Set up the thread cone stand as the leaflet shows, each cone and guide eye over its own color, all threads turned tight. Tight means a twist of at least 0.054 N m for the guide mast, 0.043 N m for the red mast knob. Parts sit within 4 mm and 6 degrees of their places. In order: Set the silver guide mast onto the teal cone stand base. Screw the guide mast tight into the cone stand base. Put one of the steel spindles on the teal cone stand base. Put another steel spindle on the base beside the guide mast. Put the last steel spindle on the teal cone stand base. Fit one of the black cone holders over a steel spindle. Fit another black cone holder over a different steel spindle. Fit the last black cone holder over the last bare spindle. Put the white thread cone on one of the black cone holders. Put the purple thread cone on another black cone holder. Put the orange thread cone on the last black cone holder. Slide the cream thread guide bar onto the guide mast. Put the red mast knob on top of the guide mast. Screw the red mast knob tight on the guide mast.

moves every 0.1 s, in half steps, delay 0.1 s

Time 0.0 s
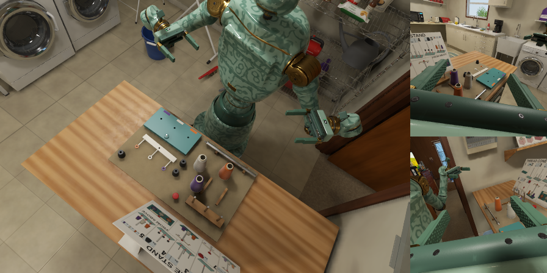C561 R506672428568508427427499432110e482723513 L601673357401507492493511599110e667731397

hold
B500504500
B500514500
L503500499 B500527500
B500537500
R506498496 B500542500
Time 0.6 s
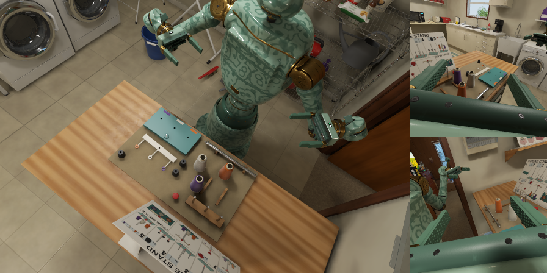C561 R511672423568508427427499432110e486723508 L606673352401507492493511599110e671731393

B501544500
B501539500
B500532500
B500519500
hold
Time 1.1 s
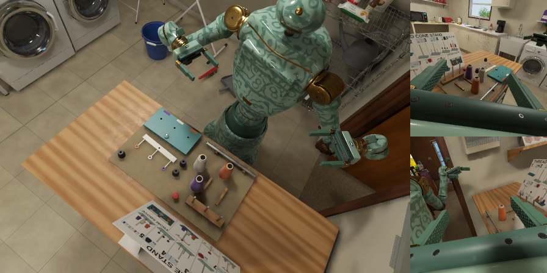C561 R526671407568508427427499432110e501723493 L621673336401507492493511599110e686731377

hold
hold
hold
hold
hold
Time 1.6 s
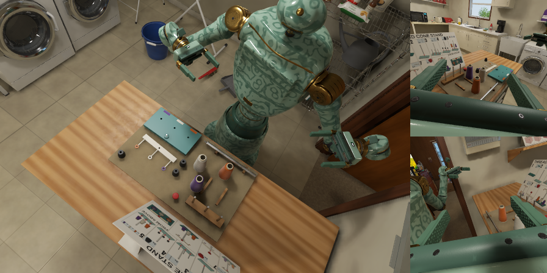C561 R526671408568508427427499432110e502723492 L621673336401507492493511599110e687731376

hold
R503500497503502497460
R509500488507506492460
R516508474518514481460
R523520462529522473460
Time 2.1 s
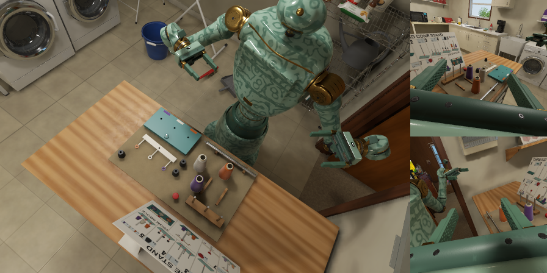C561 R527672406566508425425505435068e502723491 L621673336401507492493511599110e687731376

R533536451539530463465
R541546443547536455500e522522474
R542552439548538452500e525524460
R542556439548538452500e525520452
R543558441550538452500e524514441
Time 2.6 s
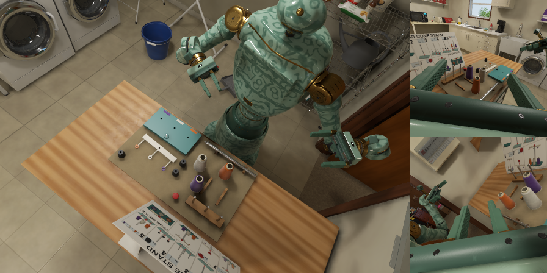C561 R536683391546519413422555471033e507728485 L621673336401507492493511599110e687731376

R545560442552540451500e528510431
R544562444552540451500e527506427
R546562445551540451500e511490431
R546564447551538451500e477460440
R545564448550538452500e453432444
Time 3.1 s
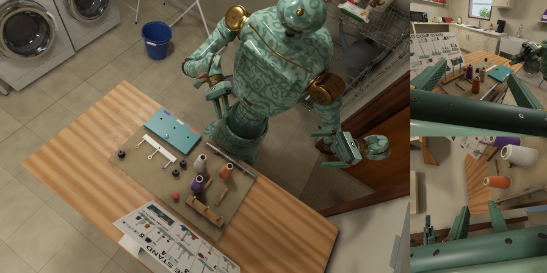C561 R548700375528544415456585529033e513730468 L621673336401507492493511599110e687731376

R544564450552538453500e462430437
R543566452552538451500e485442430
R545568453552538451500e504454433
R547568455550538452500e513460437
R547566455550538452500e518464441
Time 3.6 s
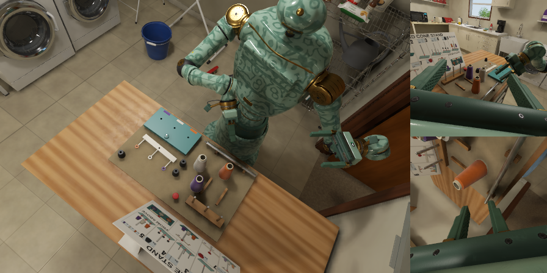C561 R560718362526569433511567573033e508715451 L621673336401507492493511599110e687731376

R545568459550536452500e523470444
R540566462543532459500e531486456
R536562466533526468500e542508467
R526548476520516480500
R516532485511508489500
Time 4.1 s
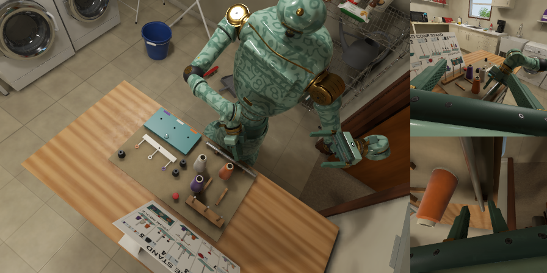C561 R571735351537580453552525582033e516710438 L621673336401507492493511599110e687731376

R507516494
hold
hold
hold
R501508496
R503518493
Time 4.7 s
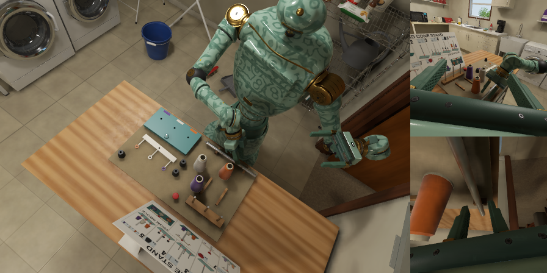C561 R572739350538580454554521581033e519712437 L621673336401507492493511599110e687731376

R506526489501502498500
R507528488
R505522491
R501514496
R501506498
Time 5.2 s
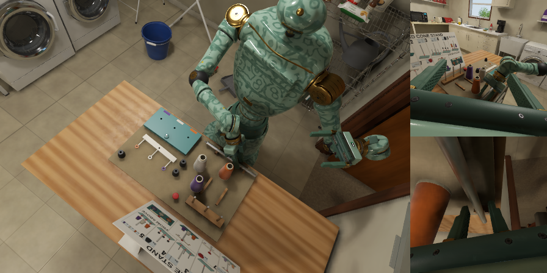C561 R574745347538580454555520581033e522715436 L621673336401507492493511599110e687731376

hold
hold
R501498503502500501466
hold
R500498500500500500500
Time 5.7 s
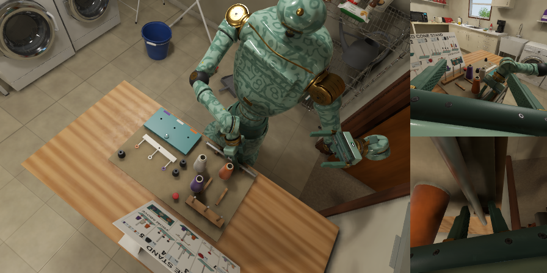C561 R574746347538580454555520581032e523715436 L621673336401507492493511599110e687731376

R500500500
hold
hold
R500494500
R500488500
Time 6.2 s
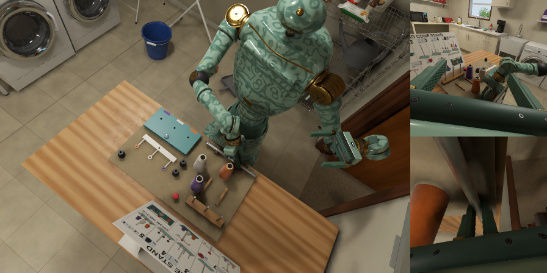C561 R574746347538580454555520581013e523715436 L621673336401507492493511599110e687731376

R502476501
R499466502499498502500
R488452504493490508500
R476442508488480515500
R456436516479466526500
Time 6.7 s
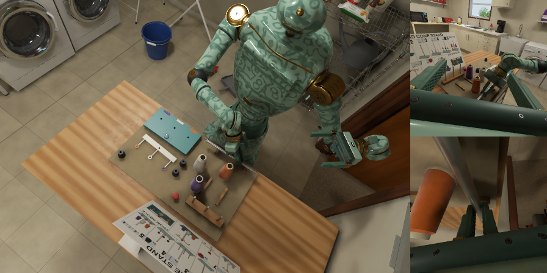C561 R572737347537580453550525583013e520711435 L621673336401507492493511599110e687731376

R437434521468454539500
R417438527461442547500
R408444530459436553500
R403452530456432554500
R401458531456432554500
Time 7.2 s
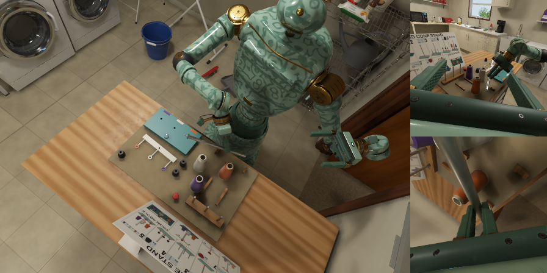C561 R552721353531577444489561578013e503698443 L621673336401507492493511599110e687731376

R400462533456434554500
R398464534456432556500
R399470535456432556500
R399476535456434554500
R397480536456432554500
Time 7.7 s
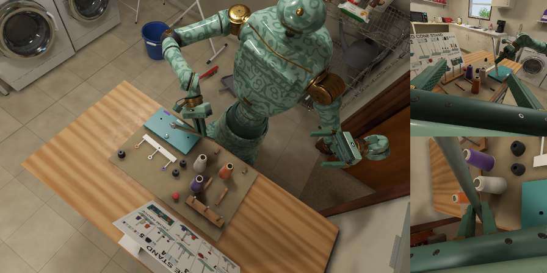C561 R525712363533567434422559520013e488690464 L621673336401507492493511599110e687731376

R401486538456432554500
R403498536457436552500
R408512536460440549500
R426524528469452537500
R445532520479466528500
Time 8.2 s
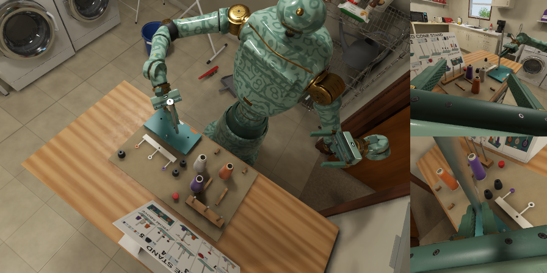C561 R498711372544558432412512454013e484689479 L621673336401507492493511599110e687731376

R470530512487482517500
R486520508
R497510503499498502500
hold
hold
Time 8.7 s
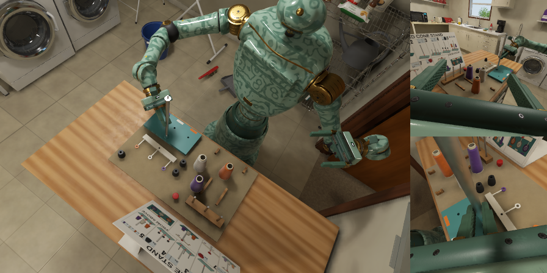C561 R492717374547557433418500443013e485692481 L621673336401507492493511599110e687731376

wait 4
R502496501
hold
hold
hold
R499500502
R499502502
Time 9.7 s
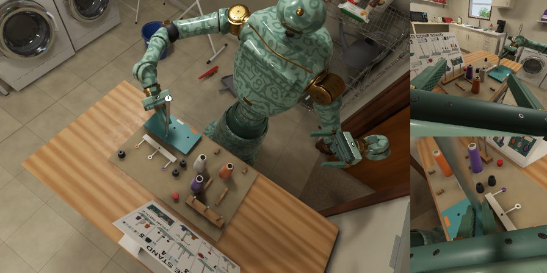C561 R492716374547557433418500443013e485692481 L621673336401507492493511599110e687731376

R497506501
R498506499
R500508500
R500508500
R499508502
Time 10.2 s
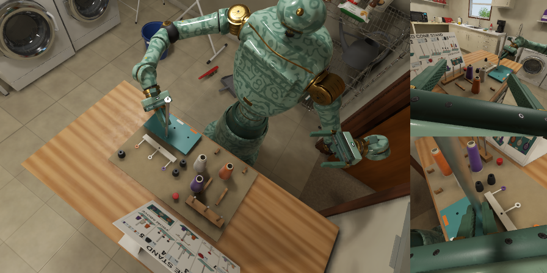C561 R492719374547557433418500443013e485693481 L621673336401507492493511599110e687731376

R499508502
R502508501
R502508501
R502504501500500500500
R500498500
hold
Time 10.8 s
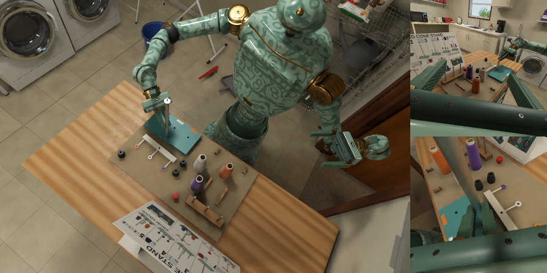C561 R492720374547557433418500443013e485694480 L621673336401507492493511599110e687731376

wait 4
R502498501500500500521
hold
hold
hold
R499500502500500500506
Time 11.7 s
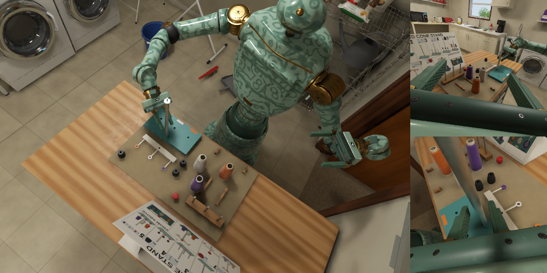C561 R492720374547557433418500443034e485693480 L621673336401507492493511599110e687731376

R495498507
R491494514
R482482525501498503500
R471470536502494505500
R466456539504484512500
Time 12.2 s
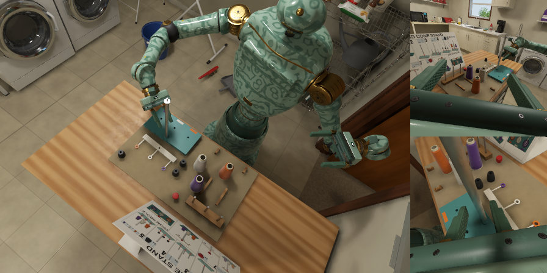C561 R490718377547558433418500443040e485692483 L621673336401507492493511599110e687731376

R465442532509472522500
R471432519512460532500
R479424505514452542500
R488418493517446547500
R495418485517444547500
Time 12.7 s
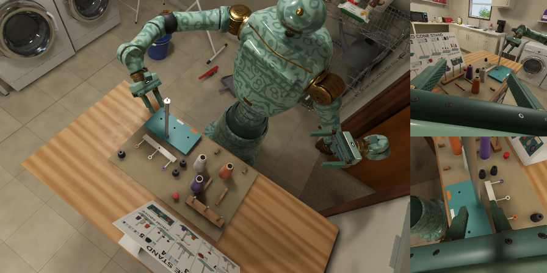C561 R481703384548573452439488422040e483675476 L621673336401507492493511599110e687731376

R501418479517444547500
R507420477517446547500
R514420475517446547500
R522426474517444547500
R532442478516448544500
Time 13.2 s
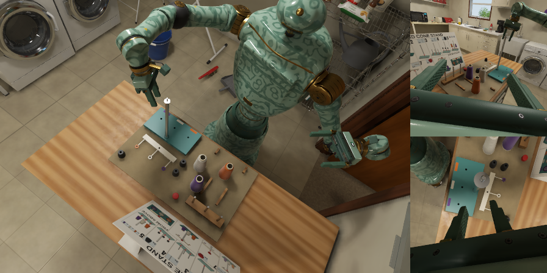C561 R482682378528595484492486401040e495648451 L621673336401507492493511599110e687731376

R539462482513456539500
R535482492509470527500
R528498500506480517500
R518504503
R507502503501498503500
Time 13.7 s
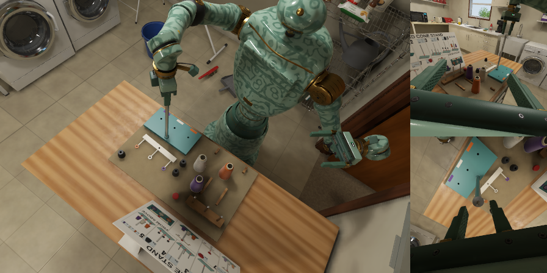C561 R491674375501600500530499404040e506637443 L621673336401507492493511599110e687731376

hold
hold
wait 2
R500500500
R498500499
hold
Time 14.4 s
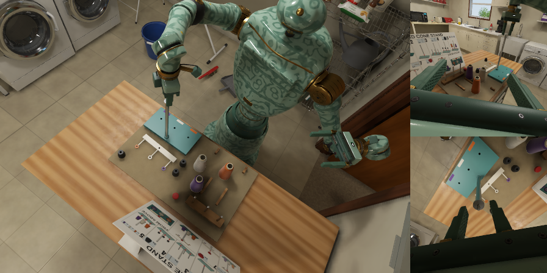C561 R491674375500600500530500405040e506636443 L621673336401507492493511599110e687731376

hold
R501502503
R501508503
R501516503
R500526500499500497500
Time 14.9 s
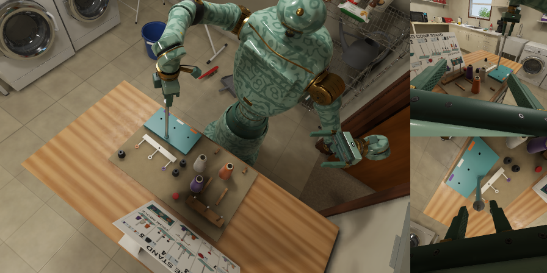C561 R491675375500600500530500405040e506637443 L621673336401507492493511599110e687731376

R500532500
R500524500
R501514503
hold
hold
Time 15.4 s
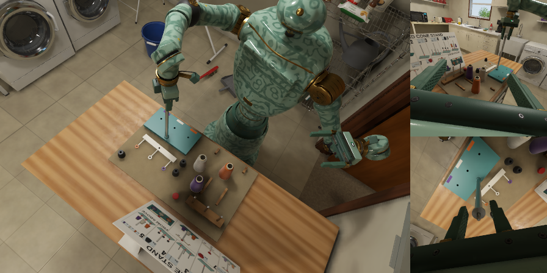C561 R491681375501600500530500405040e502640445 L621673336401507492493511599110e687731376

hold
R500500500500500500477
hold
hold
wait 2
R501500503500500500494
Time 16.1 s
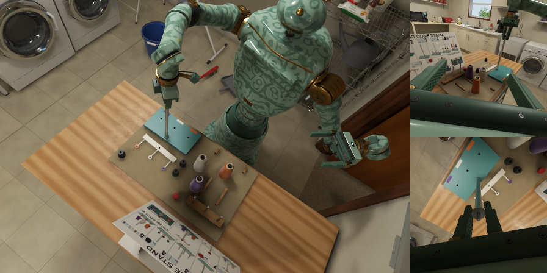C561 R491681375501600500530499405021e502640445 L621673336401507492493511599110e687731376

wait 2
R502500501500530500500
R502500501500560500500
R501500503500586500500
R501500503501604498500
R502500501501612498500
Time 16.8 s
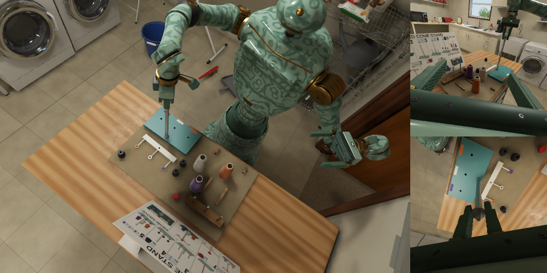C561 R491682375500600500492500400021e502641445 L621673336401507492493511599110e687731376

R502500501500614500500e496514494
R502500501500614500500
R500500500500614500500
R499500502500614500500
R502500501500614500500
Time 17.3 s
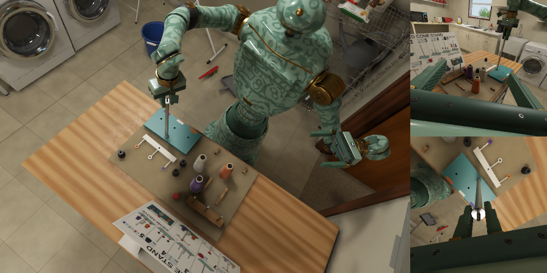C561 R491682375501600500409501459021e502644444 L621673336401507492493511599110e687731376

R500500500500614500500
R500500500500612500500
R500500500500614500500e494518498 Le499500502
R500500500500614500500
R499500502500612500500
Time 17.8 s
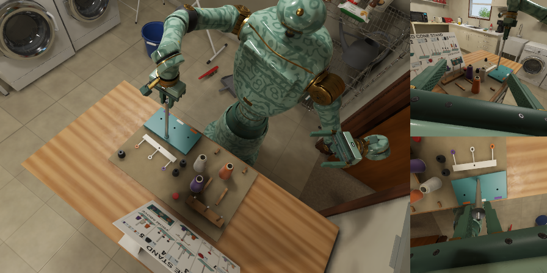C561 R491681375501600500421501561021e501646443 L621673336401507492493511599110e687731376

R499500502500614500500
R500500500500614500500
R500500500500614500500
R499500502500614500500e499502504
R499500502500614500500
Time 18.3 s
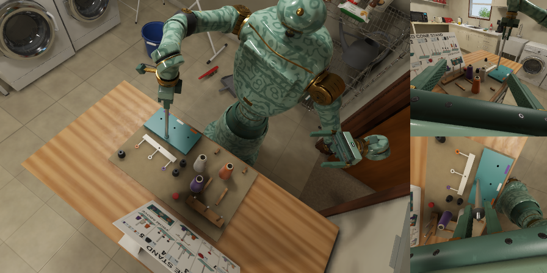C561 R491681375501600500515500599021e500649442 L621673336401507492493511599110e687731376

R499500502500612500500e499500504
R499500502500614500500e499498502
R499502502500614500500
R501502503500614500500e497502501
R501502503500614500500
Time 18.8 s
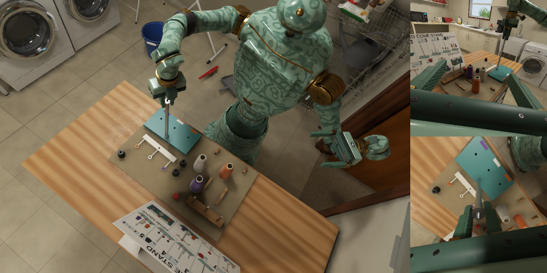C561 R491682375501600500594499535021e500649443 L621673336401507492493511599110e687731376

R501502503500610500500
R501502503500596500500
R501502503500574500500
R501502503501542498500
hold
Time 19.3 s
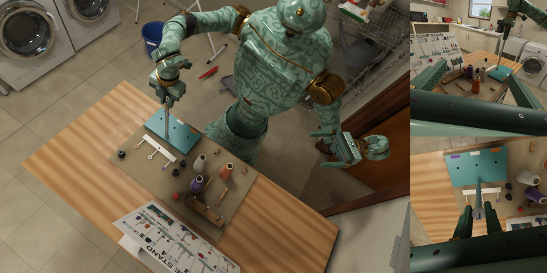C561 R491682375500600500584499446021e500651442 L621673336401507492493511599110e687731376

hold
R499498502500500500500
hold
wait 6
R499498502500500500510
hold
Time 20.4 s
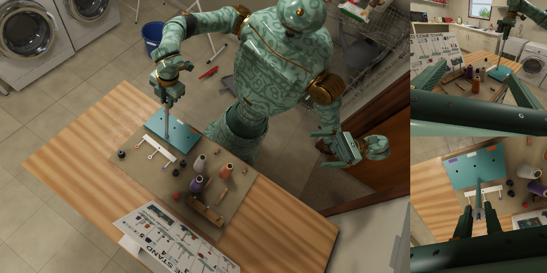C561 R491682375501600500581499441026e500651442 L621673336401507492493511599110e687731376

R502500501
R502500501500482500500
R502502501500454500500
R502500501500424500500
R502500501500402500500
